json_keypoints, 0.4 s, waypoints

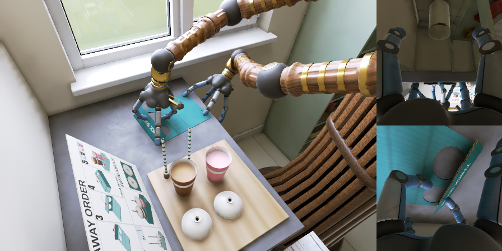R 735 -181 873, 21 4 -98, 97 14 21, 51, tips 0 -35 165, 144 0 160, 0 36 165, -146 0 158. L 501 -317 810, 59 39 -71, -81 31 -50, 195, tips 0 110 179, 110 0 179, 0 -110 179, -110 0 179. Base. Camera 628 514 1585, -4 -67 -74, -100 5 1
{"right": {"points": [710.2, -185.1, 990.4, 700.5, -185.9, 865.6, 769.5, -175.7, 880.6], "thumb": [0.0, -35.1, 165.3], "index": [143.7, 0.1, 159.7], "middle": [-0.4, 35.9, 165.4], "ring": [-145.8, 0.0, 157.6]}, "left": {"points": [430.7, -363.4, 895.1, 414.4, -283.3, 756.2, 588.4, -350.8, 863.7], "thumb": [0.0, 109.7, 178.9], "index": [109.8, 0.0, 178.8], "middle": [0.3, -109.6, 178.7], "ring": [-109.5, 0.0, 178.9]}, "base": [0.0, 0.0, 0.000]}

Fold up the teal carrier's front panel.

{"right": {"points": [760.2, -158.9, 997.6, 735.8, -162.9, 874.8, 806.6, -152.2, 881.4], "thumb": [0.0, -36.2, 165.3], "index": [146.9, 0.1, 156.5], "middle": [0.0, 36.2, 167.0], "ring": [-146.4, 0.0, 157.3]}, "left": {"points": [439.0, -356.8, 885.5, 417.9, -284.6, 746.7, 590.0, -344.7, 840.8], "thumb": [0.0, 109.8, 178.8], "middle": [0.8, -87.8, 185.0], "ring": [-71.2, 3.1, 186.7]}, "base": [-0.1, 0.0, 0.000]}
